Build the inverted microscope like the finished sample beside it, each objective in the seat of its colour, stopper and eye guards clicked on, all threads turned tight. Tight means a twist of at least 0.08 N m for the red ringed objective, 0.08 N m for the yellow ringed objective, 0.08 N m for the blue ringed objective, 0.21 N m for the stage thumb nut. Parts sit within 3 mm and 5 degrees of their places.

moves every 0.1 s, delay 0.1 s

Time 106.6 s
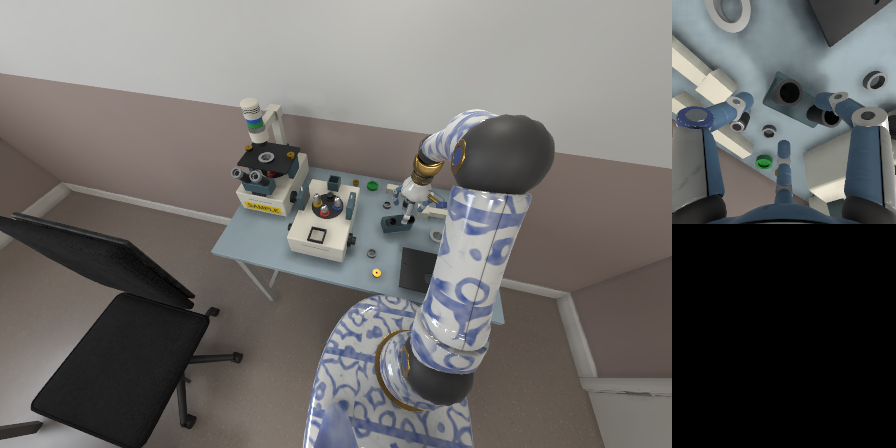C556 R560652373500600500401500486078t500453647i540524646m460523647e545542308

R499501500
hold
hold
hold
R500507499
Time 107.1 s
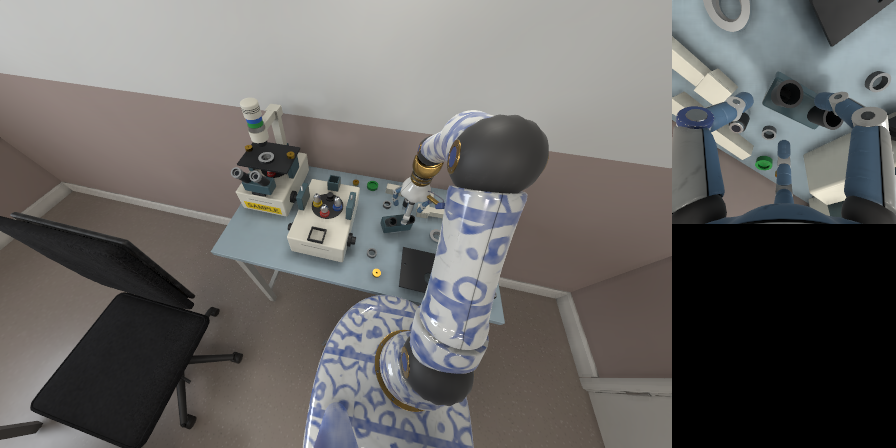C556 R560652373500600500401500486078t500453647i540524646m460523647e544543308

R500514498
R500520498
R500523498
R500523499
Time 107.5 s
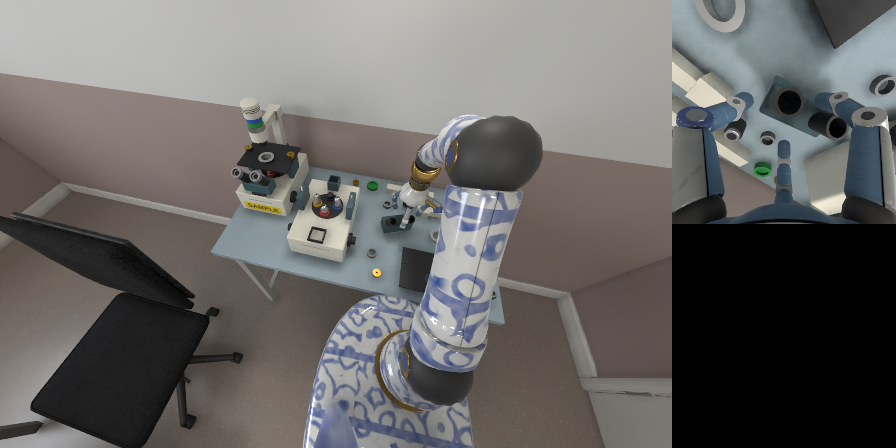C556 R560658372500600500401500486078t500453647i540524646m460523647e545544310

R500519500t500503500i498498500m502499500
R500513500t500505499i494496499m506496499
R500508500t500518496i479488494m522487494
R500504499t500504499i495497499m505497499
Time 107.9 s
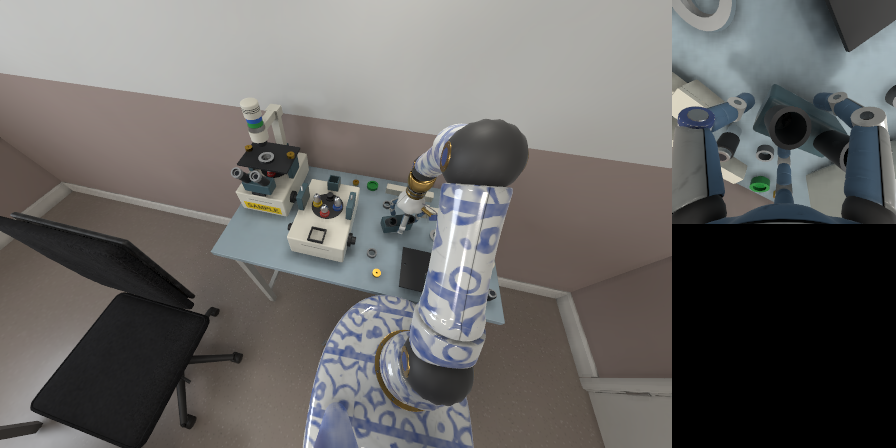C556 R560666372500600500401500486072t500456647i538522646m462522647e546548314

Rt500496501i505503502m494504501
Rt500492502i508505503m492506502
Rt500501501i500501501m498502501
Rt500510500i491495500m500500501
